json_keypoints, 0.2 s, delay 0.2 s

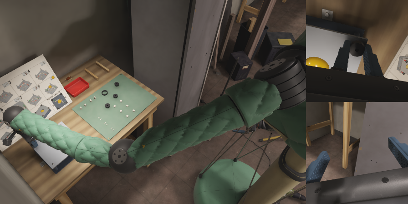R 243 -120 693, 80 58 -14, 59 -73 34, 110. L 770 868 940, 0 0 -100, 99 10 0, 25. Base. Camera -17 894 1983, 44 -45 -78, -69 -72 3
{"right": {"points": [147.0, -189.8, 710.2, 204.4, -72.5, 670.6, 281.5, -167.2, 715.2]}, "left": {"points": [769.8, 868.0, 1060.1, 792.6, 870.5, 940.2, 747.8, 866.0, 940.0]}, "base": [0.0, 0.0, 0.000]}

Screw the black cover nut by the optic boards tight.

{"right": {"points": [147.0, -189.9, 710.4, 204.4, -72.6, 670.7, 281.5, -167.2, 715.3]}, "left": {"points": [769.5, 866.5, 1059.5, 780.0, 867.0, 939.6, 760.1, 868.9, 939.5]}}
